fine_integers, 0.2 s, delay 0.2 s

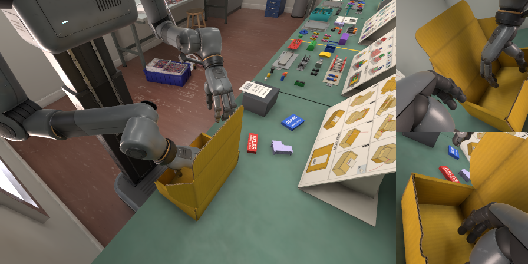R 449 -58 852, 0 0 -100, 71 71 0, 66, tips 16 5 124, 27 88 124, 6 86 125, -16 85 121. L 409 122 941, 9 -18 -98, -83 53 -18, 69, tips 17 -4 124, 27 -90 125, 6 -89 125, -16 -90 121. Base. Camera 664 -266 1347, -45 51 -73, 80 60 -6
44944,-5819,85202,-11996,-29034,6,6550,1617,497,12375,2736,8823,12427,560,8570,12455,-1600,8501,12087,40853,12243,94137,14902,-27387,3239,6878,1683,-431,12390,2747,-8970,12501,560,-8947,12474,-1641,-8962,12140,0,0,0

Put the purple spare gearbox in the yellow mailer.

43874,-7301,95097,-12774,-28722,-31,6268,1675,655,12383,2731,8633,12491,560,8663,12449,-1654,8585,12084,43310,19746,98365,17441,-25922,2882,8278,1687,329,12379,2777,-9623,12483,560,-9668,12461,-1676,-9647,12127,-4,0,0
